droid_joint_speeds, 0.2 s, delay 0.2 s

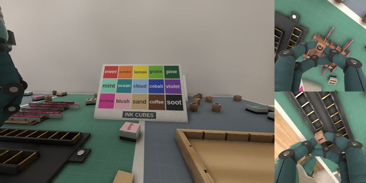R joints 153 7 -91 92 117 -68 138, 272 209 66, 4 0 -100, 89 -46 4, 0, tips 0 -13 145, 12 15 147, -12 -11 127. L joints 125 110 -90 125 -75 86 68, 398 369 90, 0 -1 -100, 88 47 0, 0, tips 0 14 145, 12 -15 147, -12 11 127. Torso joints 349. Base. Camera 183 8 125, 98 9 -19, 9 -100 0

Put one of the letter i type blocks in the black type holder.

[-0.04, -0.03, -0.04, 0.01, -0.05, 0.05, 0.02, 1.00, 0.000, 0.000, 0.000, 0.000, 0.000, 0.000, 0.000, 0.000, 0.000, 0.00, 0.00, 0.00, 0.00, 0.00, 0.00, 0.00, 1.00, 0.000, 0.000, 0.000, 0.000, 0.000, 0.000, 0.000, 0.000, 0.000, 0.000, 0.000, 0.000, 0.00]
